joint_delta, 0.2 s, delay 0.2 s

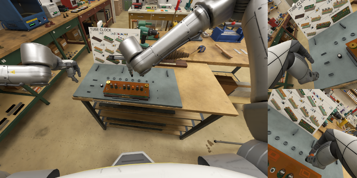R joints 113 41 -111 126 60 -70 128, 593 -23 168, 3 0 -100, 98 -20 3, 0, tips 17 41 134, 18 61 135, 7 48 68, -11 47 60. L joints 88 88 -99 137 48 -57 85, 569 298 162, 0 0 -100, -100 1 0, 17, tips 15 -28 134, 16 -76 136, 7 -47 80, -11 -44 71. Torso joints 716. Base. Head -4 50. Camera 133 -4 550, 64 -5 -77, -7 -100 0

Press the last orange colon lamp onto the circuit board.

R505382529476523454579501t505538480i508462477m500500500r500500500 L501498500499501499500501t500500500i500500500m500500499r500500499
